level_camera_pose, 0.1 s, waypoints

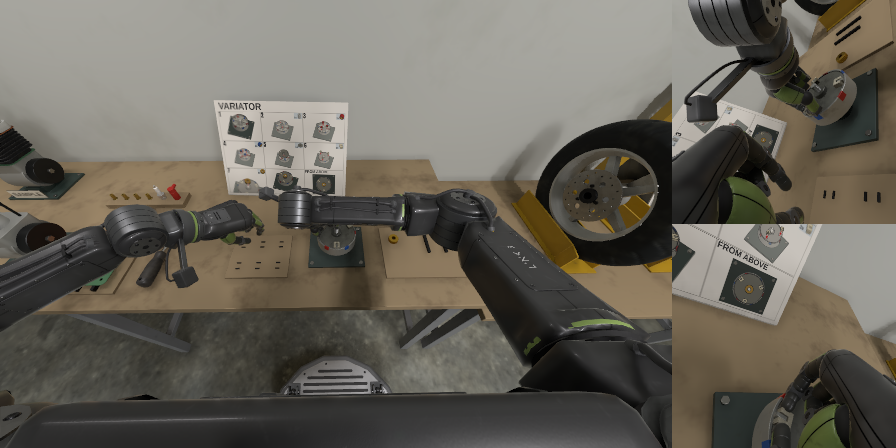R -33 505 387, 0 100 3, 52 -3 85, 4, tips 18 33 106, 19 59 109, 7 45 62, -10 42 56, -22 41 51. L -201 443 315, 8 95 30, -80 24 -56, 8, tips 15 -31 124, 15 -63 125, 6 -44 74, -10 -40 66, -21 -39 60. Base. Head -1 51. Camera 1352, 0 78 62, 100 0 0
R492626347500600503552497585004t500500500i500500500m500500500r500500500l500500500 L450611329508595530420524444008t500500500i500500500m500500500r500500500l500500500 B500500500 E500500

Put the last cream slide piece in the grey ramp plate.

R492626346500600503552497586007t500496500i500503500l501500500 Li500499501m500500499l500500499 B500501500 E502499
